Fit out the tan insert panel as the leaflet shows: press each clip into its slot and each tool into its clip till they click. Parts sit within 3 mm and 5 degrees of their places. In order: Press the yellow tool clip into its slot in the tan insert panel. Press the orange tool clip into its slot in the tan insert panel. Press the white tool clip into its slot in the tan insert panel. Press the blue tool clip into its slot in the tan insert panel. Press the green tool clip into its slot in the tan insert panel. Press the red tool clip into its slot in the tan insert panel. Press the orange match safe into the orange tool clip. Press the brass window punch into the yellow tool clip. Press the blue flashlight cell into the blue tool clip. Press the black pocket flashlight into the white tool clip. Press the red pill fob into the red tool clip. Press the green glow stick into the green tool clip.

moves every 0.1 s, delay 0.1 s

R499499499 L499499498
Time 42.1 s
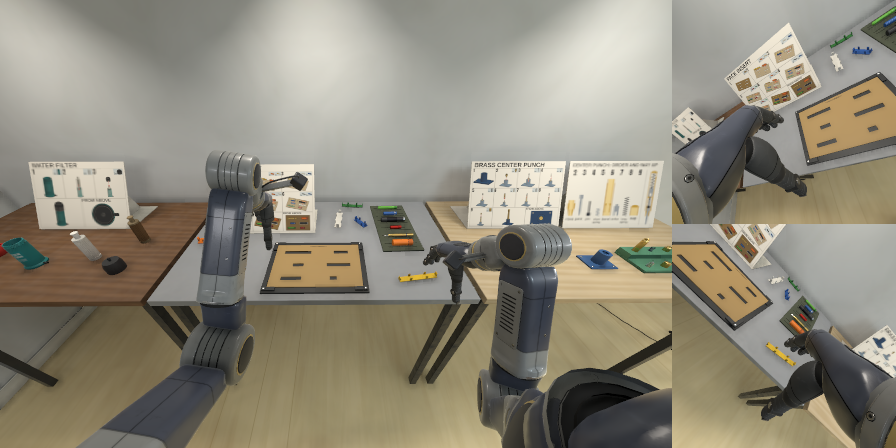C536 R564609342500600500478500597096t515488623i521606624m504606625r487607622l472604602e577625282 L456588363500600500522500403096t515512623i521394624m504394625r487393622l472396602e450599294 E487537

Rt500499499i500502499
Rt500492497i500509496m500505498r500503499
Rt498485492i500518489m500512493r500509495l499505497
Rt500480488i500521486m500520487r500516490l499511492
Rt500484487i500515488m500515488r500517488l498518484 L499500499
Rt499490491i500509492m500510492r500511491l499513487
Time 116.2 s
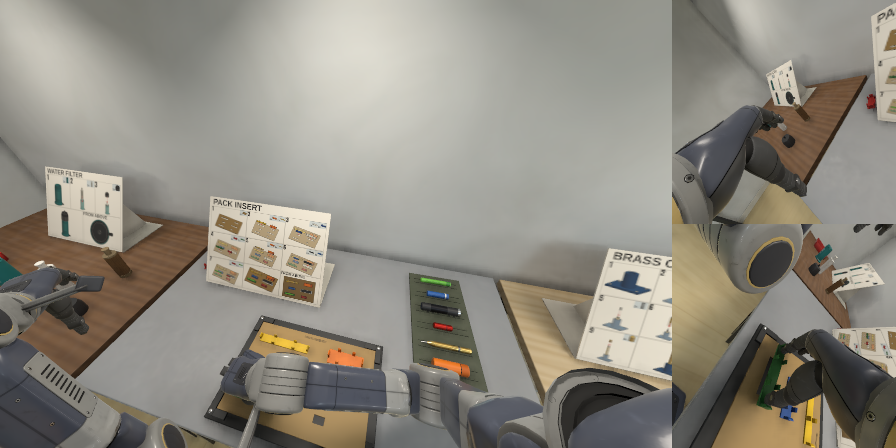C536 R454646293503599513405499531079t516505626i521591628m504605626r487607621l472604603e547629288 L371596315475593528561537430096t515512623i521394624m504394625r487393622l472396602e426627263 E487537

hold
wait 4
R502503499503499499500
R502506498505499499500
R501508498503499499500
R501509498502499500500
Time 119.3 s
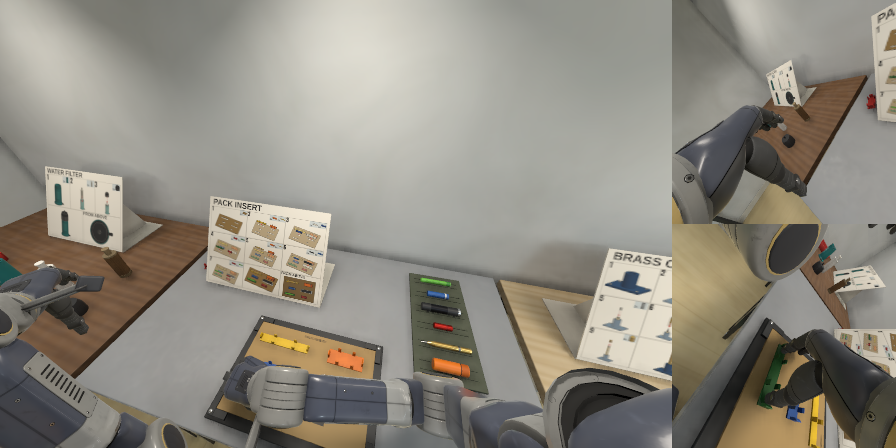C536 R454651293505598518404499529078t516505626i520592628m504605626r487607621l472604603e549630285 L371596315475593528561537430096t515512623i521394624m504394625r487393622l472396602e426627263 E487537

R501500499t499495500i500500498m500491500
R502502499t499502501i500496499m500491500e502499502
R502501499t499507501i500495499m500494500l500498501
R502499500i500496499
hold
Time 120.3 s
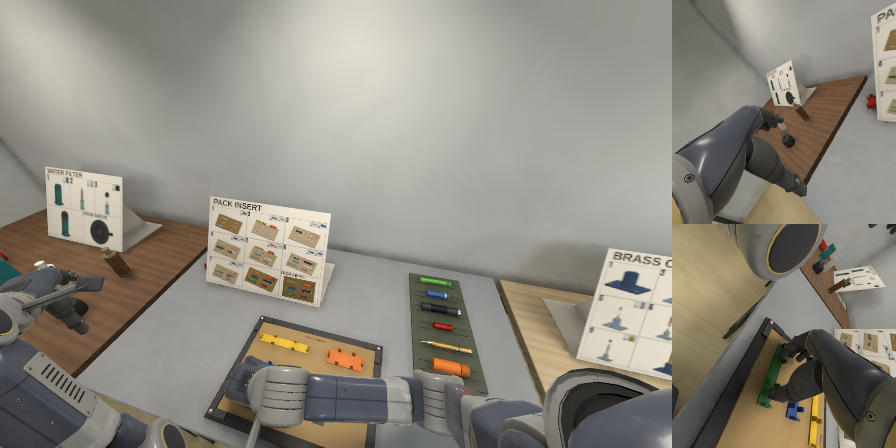C536 R454651294505598518404499529059t515514627i520583626m504592626r487590621l473591608e549630286 L371596315475593528561537430096t515512623i521394624m504394625r487393622l472396602e426627263 E487537

Rt501503499i500497499m500496499
Rt501505498i500495499m500494499
Rt500490499i501507500m500499501e500497505
R501499499t499489499m500500501e502491517
Re502484528
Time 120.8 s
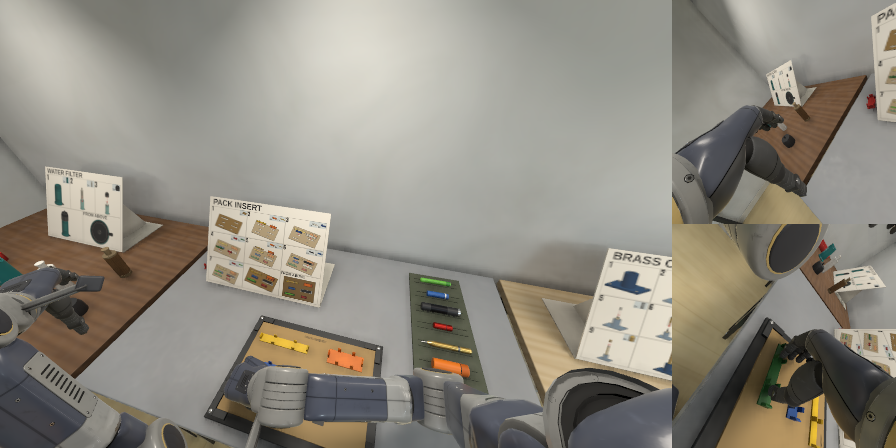C536 R454651293505598518404499529057t516513625i521583626m504587625r487588621l473590609e549630286 L371596315475593528561537430096t515512623i521394624m504394625r487393622l472396602e426627263 E487537

Re501480531
Re500478531
Re499476530
Re497473529
Re496472527
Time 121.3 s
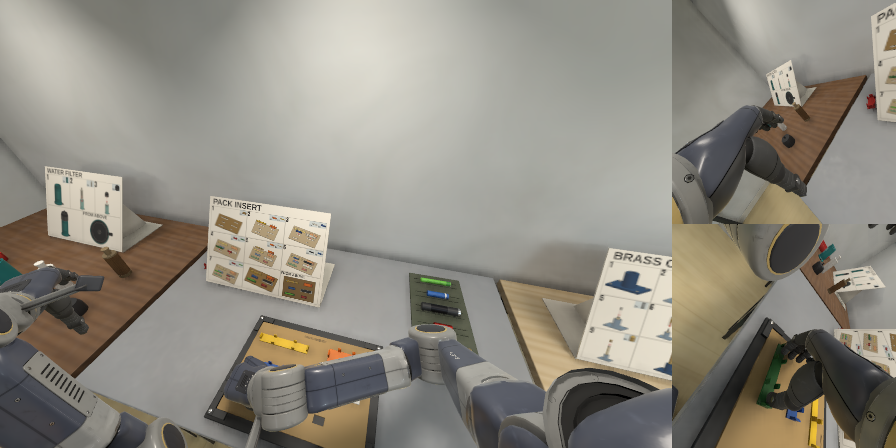C536 R454651293504598519404499529066t515507624i521588626m504587626r487588621l473590609e549618302 L371596315475593528561537430096t515512623i521394624m504394625r487393622l472396602e425626263 E487537

Re496478519
hold
hold
R501498499t500499500i500501500m500501500r500501500l500501500
R501490499t500496500i500504500m500504500r500504500l500503499
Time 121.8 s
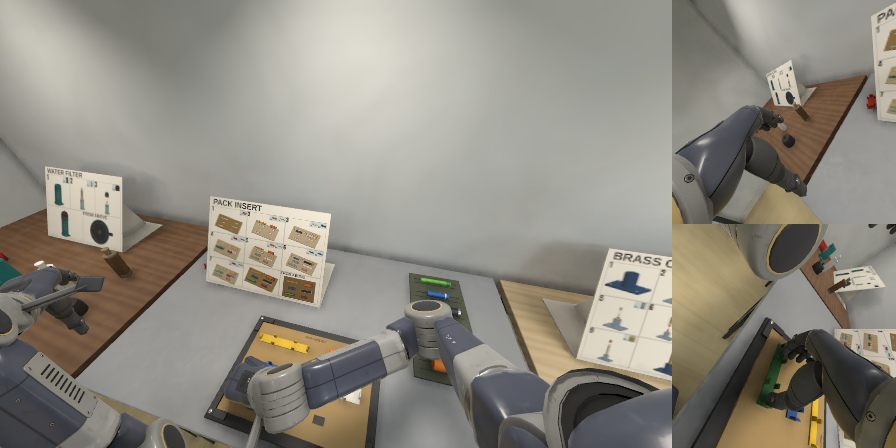C536 R454651293505598518404499529066t515507624i521588626m504587626r487588621l473590609e548610311 L371596315475593528561537430096t515512623i521394624m504394625r487393622l472396602e426627262 E487537

R501482500500501500500t500496500
R503481502501506500500
R506482504502512500500
R510484508502515499500e491497502
R513487512502517499500
